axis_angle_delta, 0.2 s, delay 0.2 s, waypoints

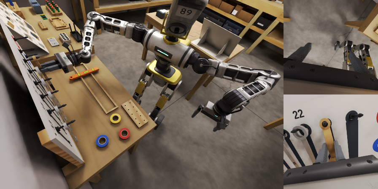R 603 -387 279, 97 -26 2, -26 -97 1, 21. L 286 392 211, 0 0 -100, 0 -100 0, 110. Base. Camera 752 215 760, -56 -25 -79, -57 81 16

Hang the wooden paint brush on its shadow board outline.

right position: 1.2 -0.4 -0.2; gripper: 0.0
left position: -0.1 0.0 0.0
base: 0.0 0.0 0.0
